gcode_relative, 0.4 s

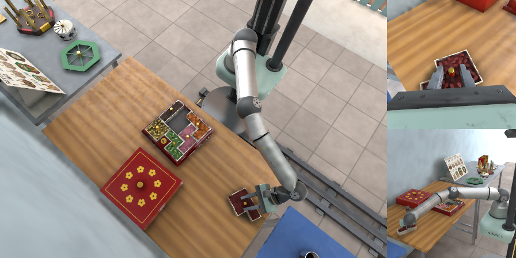R 601 448 49, 58 -48 -66, -64 -77 0, 36. Base. Camera 835 353 1141, -30 -25 -92, -65 76 0

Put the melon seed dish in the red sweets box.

G91 G1 X0.2 Y-0.2 Z-0.5 A0.0 B0.0 C0.0 S0.0
